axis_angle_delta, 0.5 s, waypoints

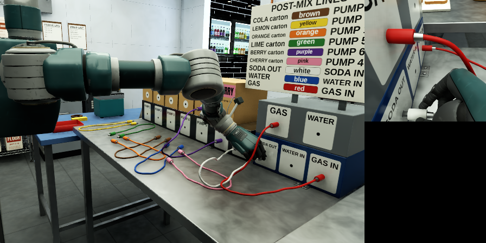R 726 -150 876, 64 -3 -77, -5 -100 0, 3, tips 12 34 124, 16 58 126, 7 45 63, -10 43 56, -22 42 51. Base. Camera 47 -753 1195, 50 84 -23, 86 -50 3

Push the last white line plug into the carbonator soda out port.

position: 1.1 0.6 0.1; rotation: -0.10 -0.07 -0.99 2.6; gripper: 0.0; thumb: 0.9 4.3 -2.4; index: 0.9 -4.3 -2.8; middle: 0.0 0.0 0.1; ring: 0.0 0.0 -0.1; little: 0.1 0.0 0.0
base: 0.0 0.0 0.0
